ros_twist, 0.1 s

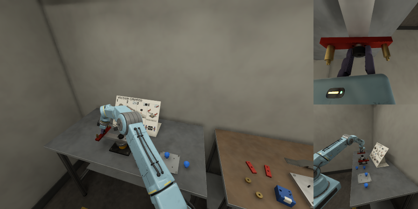R 791 26 128, 22 30 -93, -79 61 1, 28. Base. Camera 10 129 747, 68 -54 -50, -62 -79 0

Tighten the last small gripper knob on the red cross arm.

twist: {linear: {x: 0.012, y: 0.019, z: 0.000}, angular: {x: -0.05, y: 0.05, z: -1.61}}
gripper: {position: 0.000}
cmd_vel: {linear: {x: 0.000, y: 0.000}, angular: {z: 0.00}}
